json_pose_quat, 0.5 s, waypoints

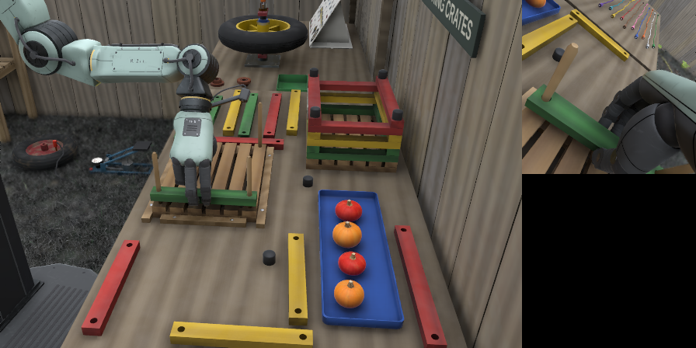R 662 -112 911, -1 0 -100, 18 -98 0, 24, tips 20 34 149, 31 77 150, 8 77 150, -13 52 67. Base. Camera 1001 -929 1483, -22 83 -52, 97 25 0
{"arm": {"position": [0.662, -0.112, 0.911], "rotation": [0.001, 0.996, 0.093, -0.007], "gripper": 0.024, "thumb": [0.020, 0.034, 0.149], "index": [0.031, 0.077, 0.150], "middle": [0.008, 0.077, 0.150], "ring": [-0.013, 0.052, 0.067]}, "base": [0.000, 0.000, 0.000]}

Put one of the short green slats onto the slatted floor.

{"arm": {"position": [0.662, -0.112, 0.898], "rotation": [0.001, 0.996, 0.093, -0.005], "gripper": 0.009, "thumb": [0.022, 0.054, 0.143], "index": [0.029, 0.067, 0.147], "middle": [0.008, 0.068, 0.146]}}
